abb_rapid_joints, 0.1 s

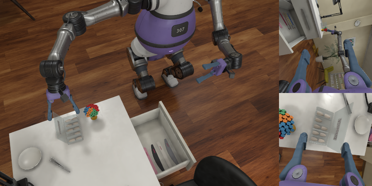R joints 73 86 -64 61 -91 69 -24, 465 -773 402, 44 -14 -88, -7 -99 12, 100. L joints 36 2 -28 82 96 -62 28, 524 -94 400, 1 -100 -1, 4 -1 100, 100. Torso joints 67. Camera 986 -669 1204, -50 25 -83, 42 91 2
T_ROB_R: MoveAbsJ [72.7,85.6,-64.1,60.6,-91.5,69.4,-23.7], vmax, fine, tool0;
T_ROB_R: g_MoveTo 100.0;
T_ROB_L: MoveAbsJ [35.7,2.1,-28.5,82.0,96.1,-61.7,28.2], vmax, fine, tool0;
T_ROB_L: g_MoveTo 100.0;
Set_torso [66.9];

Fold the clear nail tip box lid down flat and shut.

T_ROB_R: MoveAbsJ [69.5,85.8,-65.6,61.4,-89.5,64.9,-23.1], vmax, fine, tool0;
T_ROB_L: MoveAbsJ [35.2,1.3,-28.4,80.8,96.2,-61.3,24.7], vmax, fine, tool0;
